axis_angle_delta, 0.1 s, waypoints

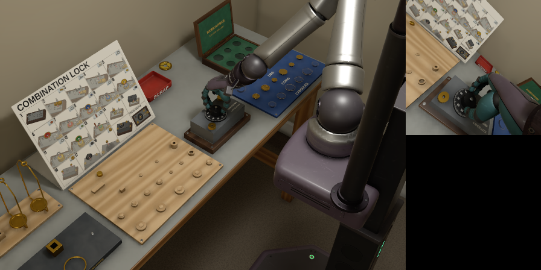R 484 -72 104, 1 1 -100, 100 7 1, 38, tips 15 20 124, 24 73 125, 6 73 125, -10 40 64, -22 39 58. Base. Camera -231 985 1272, 41 -57 -71, -81 -59 0

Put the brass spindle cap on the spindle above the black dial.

position: 0.0 0.0 1.0; rotation: -0.38 -0.10 -0.92 0.1; gripper: 3.8; thumb: -0.1 0.1 0.0; index: 0.0 0.1 0.0; middle: 0.0 0.0 0.0; ring: 0.0 0.0 0.2; little: 0.0 0.0 0.1
base: 0.0 0.0 -0.1
